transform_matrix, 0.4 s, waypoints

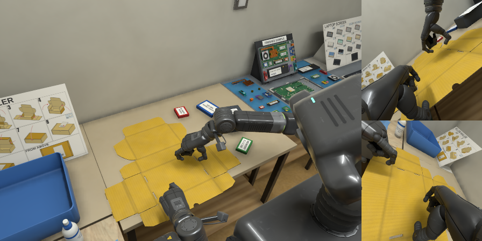R 492 -31 832, 0 0 -100, 49 87 0, 34, tips 15 13 111, 15 81 111, 6 44 74, -10 40 66, -21 39 60. L 364 107 816, 40 -6 -91, -90 13 -41, 34, tips 16 -13 110, 16 -81 111, 6 -43 74, -10 -41 66, -22 -39 60. Base. Camera -29 321 1566, 66 -38 -65, -48 -88 2
right matrix: -0.872 0.489 -0.001 0.492 0.489 0.872 0.003 -0.031 0.002 0.002 -1.000 0.832; gripper: 0.034; thumb: 0.015 0.013 0.111; index: 0.015 0.081 0.111; middle: 0.006 0.044 0.074; ring: -0.010 0.040 0.066; little: -0.021 0.039 0.060
left matrix: -0.144 -0.903 0.404 0.364 -0.990 0.132 -0.058 0.107 -0.001 -0.408 -0.913 0.816; gripper: 0.034; thumb: 0.016 -0.013 0.110; index: 0.016 -0.081 0.111; middle: 0.006 -0.043 0.074; ring: -0.010 -0.041 0.066; little: -0.022 -0.039 0.060
base: 0.000 0.000 0.000

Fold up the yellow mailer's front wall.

right matrix: -0.928 0.373 0.003 0.501 0.373 0.928 -0.002 -0.022 -0.003 -0.001 -1.000 0.793; gripper: 0.035; thumb: 0.015 0.012 0.110; index: 0.016 0.081 0.111; middle: 0.006 0.044 0.075; ring: -0.010 0.040 0.067
left matrix: -0.133 -0.891 0.434 0.350 -0.991 0.118 -0.060 0.098 0.002 -0.438 -0.899 0.811; middle: 0.007 -0.043 0.074; little: -0.021 -0.039 0.060
